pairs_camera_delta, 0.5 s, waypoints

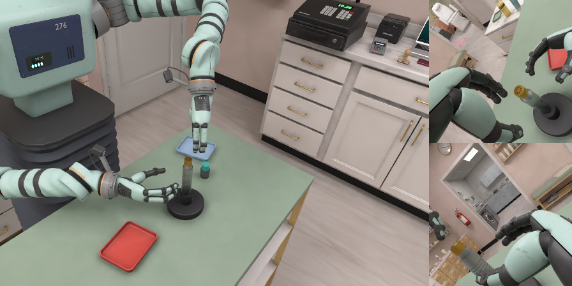R -112 86 763, 83 -27 49, 55 55 -62, 50, tips 12 8 104, 18 70 105, 4 70 105. L -43 -3 777, -11 79 61, -20 -62 76, 42, tips 12 -12 104, 20 -66 105, 6 -67 105. Base. Camera 664, 10 -79 -61

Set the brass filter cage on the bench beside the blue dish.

R: position x=+0 y=+0 z=+0 grip=+1 thumb thumb_x=+0 thumb_y=+0 thumb_z=+0 index index_x=+0 index_y=+0 index_z=+0 middle middle_x=+0 middle_y=+0 middle_z=+0 | L: position x=-14 y=+22 z=-27 rotation rx=-3.1 ry=+20.7 rz=+16.0 grip=+1 thumb thumb_x=+0 thumb_y=+0 thumb_z=+0 index index_x=+0 index_y=+0 index_z=+0 middle middle_x=+0 middle_y=+0 middle_z=+0 | base forward=+0 left=+0 turn_left=+0.0
